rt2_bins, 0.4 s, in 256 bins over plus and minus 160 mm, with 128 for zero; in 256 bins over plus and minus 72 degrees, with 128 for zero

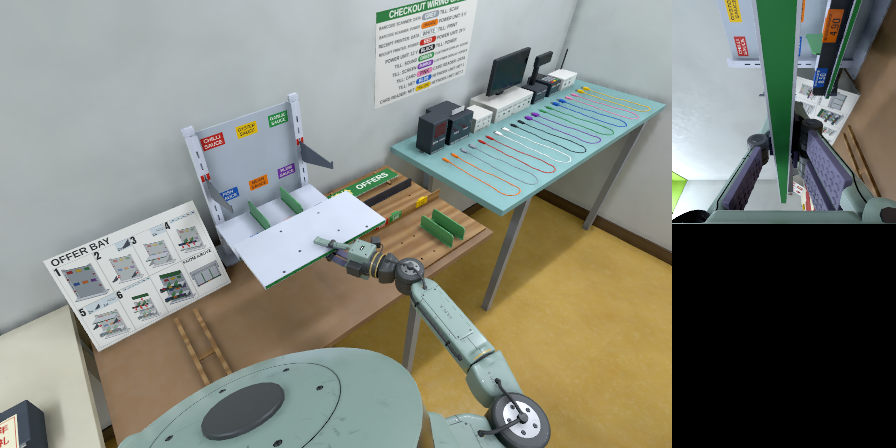R 759 -35 281, 53 85 -1, -1 0 -100, 12. Base. Camera 47 -69 983, 75 -1 -66, -5 -100 -5

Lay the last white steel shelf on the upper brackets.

0 167 140 190 128 128 128 254 128 128 128
